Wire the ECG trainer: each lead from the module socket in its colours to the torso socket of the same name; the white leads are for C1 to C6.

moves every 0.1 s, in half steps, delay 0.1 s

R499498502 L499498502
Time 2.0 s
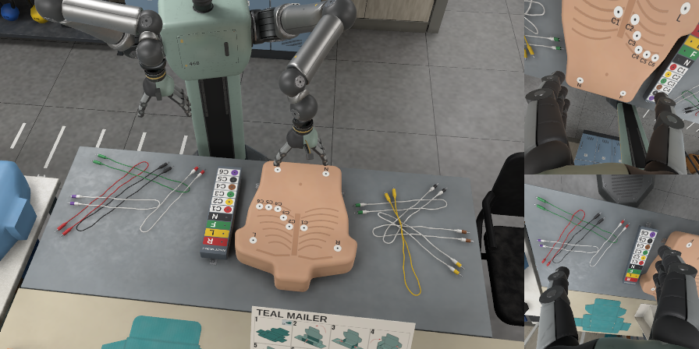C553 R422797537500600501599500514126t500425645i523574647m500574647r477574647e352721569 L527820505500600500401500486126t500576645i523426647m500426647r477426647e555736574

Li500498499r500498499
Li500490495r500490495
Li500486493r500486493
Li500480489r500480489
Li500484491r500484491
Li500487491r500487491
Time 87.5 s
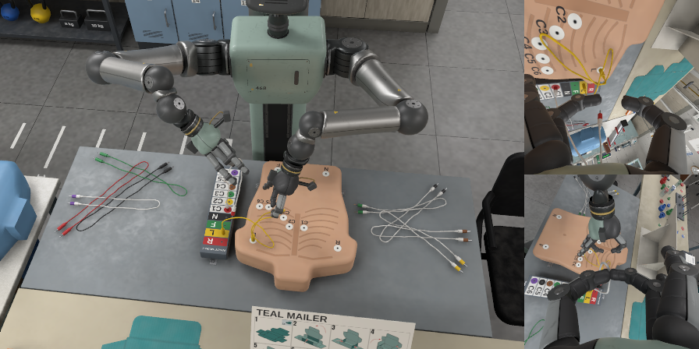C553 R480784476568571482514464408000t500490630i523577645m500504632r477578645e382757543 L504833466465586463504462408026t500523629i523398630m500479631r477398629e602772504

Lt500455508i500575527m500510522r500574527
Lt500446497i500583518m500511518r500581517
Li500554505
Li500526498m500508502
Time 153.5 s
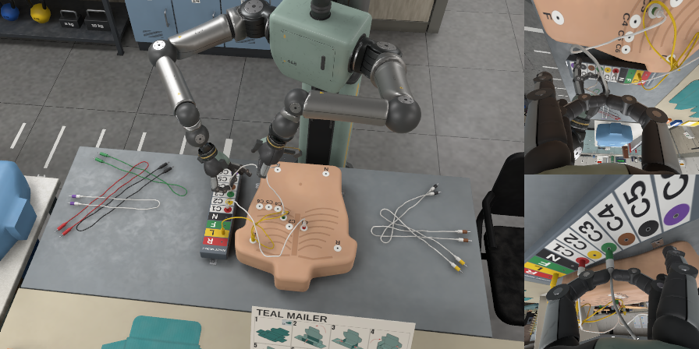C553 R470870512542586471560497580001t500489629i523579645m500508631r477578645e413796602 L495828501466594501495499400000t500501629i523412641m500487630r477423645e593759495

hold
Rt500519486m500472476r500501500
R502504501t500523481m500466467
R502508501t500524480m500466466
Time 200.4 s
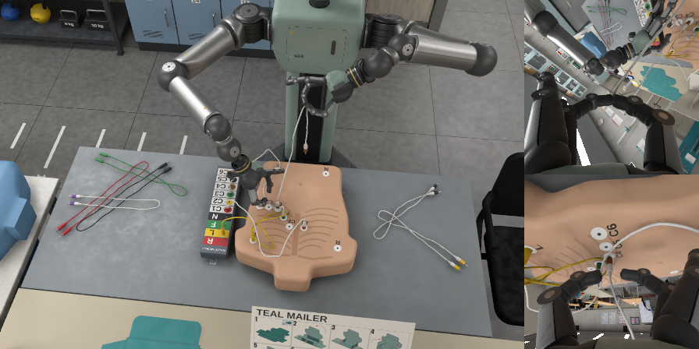C553 R502855494551584482533500594023t500478629i523602629m500519630r477601630e425791569 L529773518414548481547558434000t500509630i523413642m500496632r477422645e659763552

hold
hold
hold
R513506495498500500500
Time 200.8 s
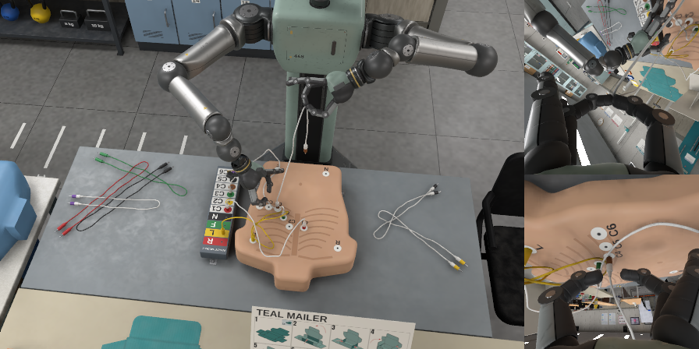C553 R502855493551584482533500594023t500479629i523602629m500519630r477601630e425791569 L529773517414548482547558434000t500509630i523413642m500496632r477422645e659763552

R527512485
R535512483
R533508485
R527504491
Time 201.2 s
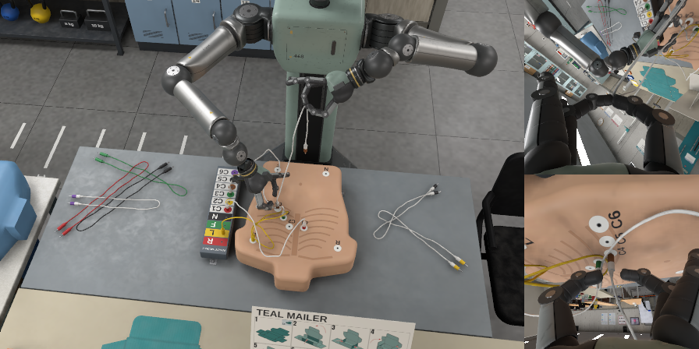C553 R509858490551584482533500594023t500479629i523602629m500519630r477602630e430792564 L529773517414548481547558434000t500509630i523413642m500496632r477422645e659763552

R516500496t500502500m500498500r500501499
R506498500t500505500m500495500
R500498502500498498500
Rt500504500m500495500
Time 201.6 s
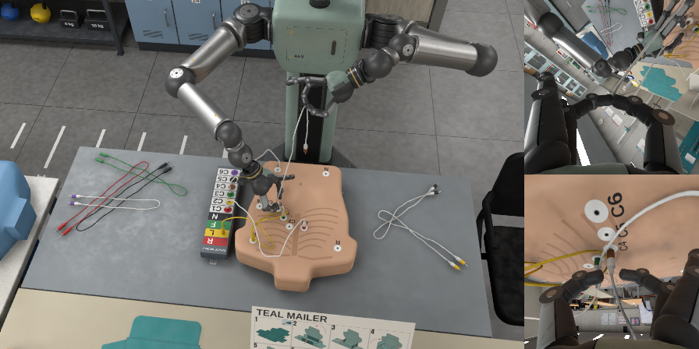C553 R511858489552584482533500595016t500482629i523602629m500516631r477601631e431793563 L529773517414548481547558434000t500509630i523413642m500496632r477422645e659763552

Rt500503500m500495500
Rt500503500m500495500
Rt500503500m500495500
R501498504t500504500m500495500
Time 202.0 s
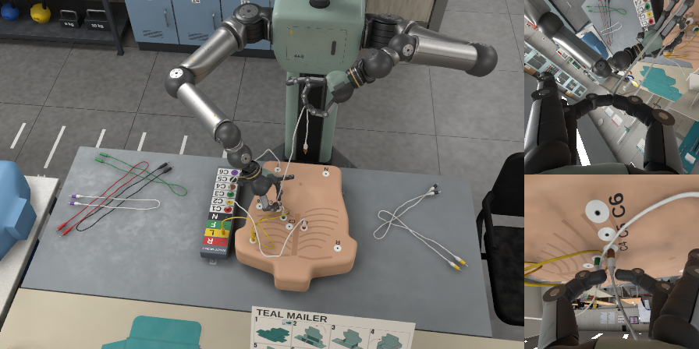C553 R511858489552584482532500595008t500485629i523602629m500511631r477601631e431793563 L529773517414548481547558434000t500509630i523413642m500496632r477422645e659763552

Rt500504500m500495500
Rt500504500m500495500
Rt500505500m500499500
Rt500503498i500499501m500495497
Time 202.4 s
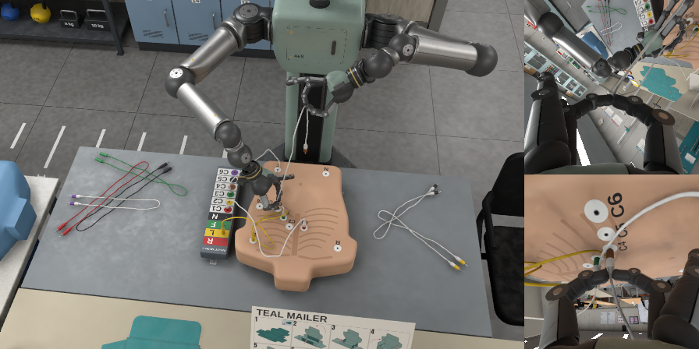C553 R511858489552584482532500595002t500488630i523602629m500508631r477601631e431793563 L529773517414548481547558434000t500509630i523413642m500496632r477422645e659763552

Rt500508495i500495504m500487492r500499501
Rt500511491i500494505m500480486r500496504
Rt500512491i500494505m500479485r500493506
Ri500494505r500492506
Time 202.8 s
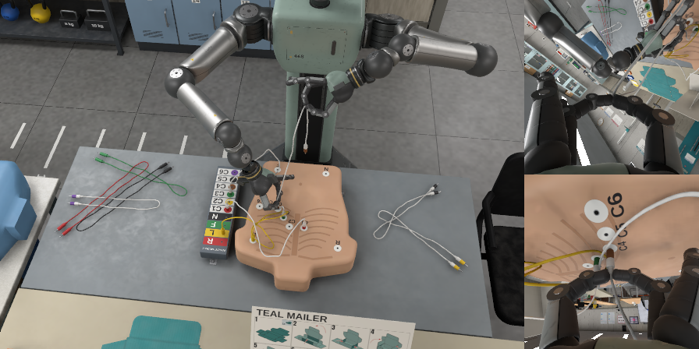C553 R511858489552584482532500595001t500489629i523597633m500508631r477597634e431793563 L529773517414548481547558434000t500509630i523413642m500496632r477422645e659763552

Ri500494505r500494505
Ri500493505r500494504
Rt500511492i500493504m500481487r500494504
Rt500509494i500493504m500484490
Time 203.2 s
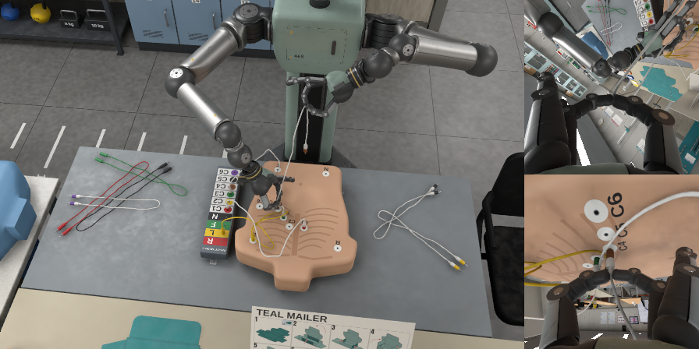C553 R511858489552584482532500595001t500489629i523590639m500508631r477590639e431793563 L529773517414548481547558434000t500509630i523413642m500496632r477422645e659763552

R502502501t500511492i500493504m500481487r500495503
R504506501i500493504m500480487
R502510501t500513491i500493503m500478485
R500514502t500515489m500475481r500497501
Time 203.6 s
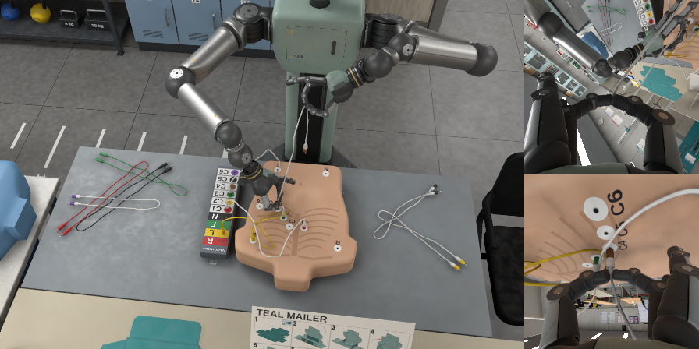C553 R512858489552583482532500595000t500490629i523582643m500507630r477585642e432793563 L529773518414548481547558434000t500509630i523413642m500496632r477422645e659763552

R497518503t500517488i500496502m500473478
R495520503t500518487m500471476r500497501
R495520505t500519486m500470474r500496502
R497524505t500521484m500468471r500495502
